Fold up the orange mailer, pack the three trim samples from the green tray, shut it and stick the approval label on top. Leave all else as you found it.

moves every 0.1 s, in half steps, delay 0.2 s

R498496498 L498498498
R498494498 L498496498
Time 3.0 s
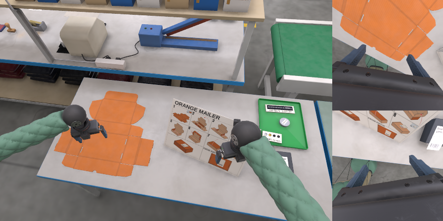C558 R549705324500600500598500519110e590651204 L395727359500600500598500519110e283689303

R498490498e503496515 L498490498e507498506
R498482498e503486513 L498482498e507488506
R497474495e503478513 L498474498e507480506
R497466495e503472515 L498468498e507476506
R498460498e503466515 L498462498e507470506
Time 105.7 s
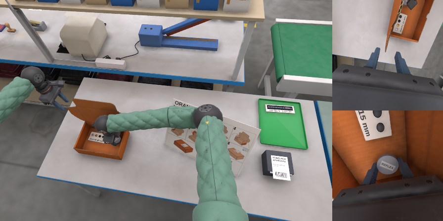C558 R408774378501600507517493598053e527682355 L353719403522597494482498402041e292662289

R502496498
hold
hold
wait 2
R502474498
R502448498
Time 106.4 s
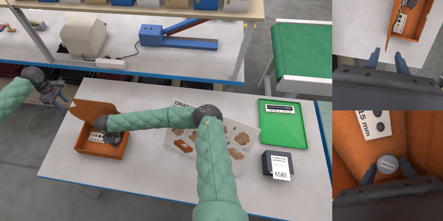C558 R408775378501600507517493598061e527682355 L353719403522597494482498402041e292662289

R500424498
R502408498e501458515
R507400495
R516396493
R539412484498498500500
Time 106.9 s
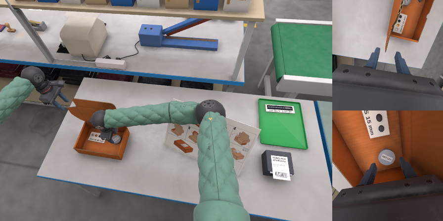C558 R408760378501600507517493598061e530675357 L353719403522597494482498402041e292662289

R565426474
R581434469e571468494
R586438466e576464491
R586440464498500500500
R586442466
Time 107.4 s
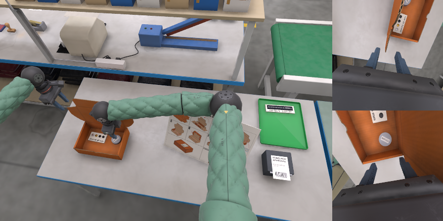C558 R421737374501600507516493598061e545663358 L353719403522597494482498402041e292662289

R587444471
R588446475498500500503
R591446480e583470470
R593448487498498500500e582470465
R592452492e578470463
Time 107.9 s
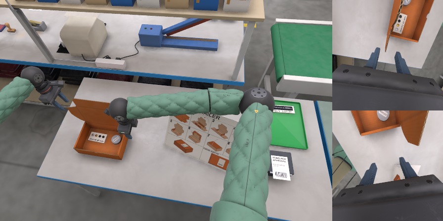C558 R444722366501600506516494598061e569655352 L352719403522597494482498402041e292662289

R595456497
R596458503
R599458508
R600462513498500500500
R599466517e570478444
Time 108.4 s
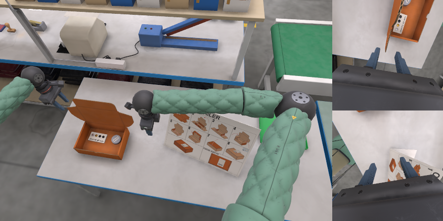C558 R470709365500600505515495599064e593646340 L353719403522597494482498402041e292662289

R598466518
R599466517
R601472515
R602476513498500500500
R600478513e546488443
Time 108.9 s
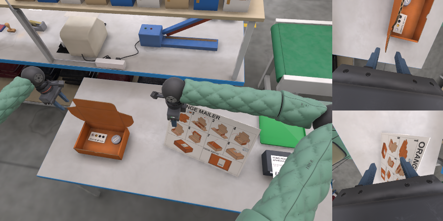C558 R497700370500600505515495599064e615640322 L353718403522597494482498402041e293662289

R604482512e547486437
R603486509500498500500
R603490507500498500503
R603494505
R604494503
